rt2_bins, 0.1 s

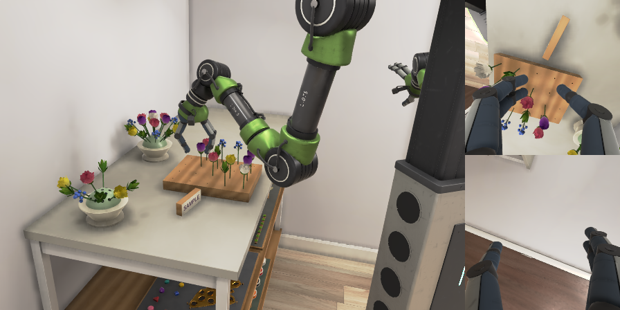R 536 -381 1162, 94 -25 -22, 29 31 90, 126, tips 0 -75 146, 12 74 147, -12 74 147. L 447 414 1019, -1 -10 -99, 40 91 -9, 45, tips 0 32 145, 12 -31 147, -12 -31 146. Base. Camera -649 676 1471, 87 -30 -39, -31 -95 3

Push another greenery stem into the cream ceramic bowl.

0 128 128 128 128 128 128 0 128 128 128 128 128 128 128 128 128 125 116 124 124 127 121 163 128 128 128 128 128 128 128 128 128 128 128 128
